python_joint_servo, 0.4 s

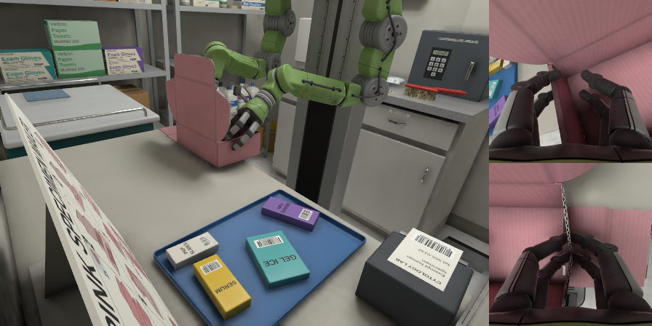R joints -14 -25 38 93 148 100 -109, 480 -108 908, 40 7 -91, 5 -100 -6, 0, tips 19 -7 146, 18 6 145, -18 6 145, -18 -6 146. L joints -25 -24 12 114 137 64 -106, 501 104 949, 81 2 -59, -27 -87 -41, 28, tips 18 23 147, 18 -21 146, -18 -27 147, -18 23 147. Torso joints 807. Base. Camera 968 709 1279, -59 -67 -46, -77 64 5
right.servo_j([-0.236, -0.428, 0.665, 1.626, 2.582, 1.740, -1.908])
right.gripper.move(0.000)
right.move_thumb(0.019, -0.007, 0.146)
right.move_index(0.018, 0.006, 0.145)
right.move_middle(-0.018, 0.006, 0.145)
right.move_ring(-0.018, -0.006, 0.146)
left.servo_j([-0.430, -0.413, 0.211, 1.993, 2.384, 1.120, -1.843])
left.gripper.move(0.028)
left.move_thumb(0.018, 0.023, 0.147)
left.move_index(0.018, -0.021, 0.146)
left.move_middle(-0.018, -0.027, 0.147)
left.move_ring(-0.018, 0.023, 0.147)
torso.move(0.807)
base.move(0.000, 0.000, 0.000)

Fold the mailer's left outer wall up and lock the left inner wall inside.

right.servo_j([-0.235, -0.428, 0.664, 1.624, 2.580, 1.738, -1.909])
right.move_thumb(0.019, 0.017, 0.132)
right.move_index(0.018, -0.027, 0.123)
right.move_middle(-0.018, -0.027, 0.123)
right.move_ring(-0.019, 0.026, 0.125)
left.servo_j([-0.453, -0.408, 0.219, 1.954, 2.368, 1.142, -2.023])
left.gripper.move(0.046)
left.move_index(0.018, -0.036, 0.148)
left.move_middle(-0.018, -0.017, 0.145)
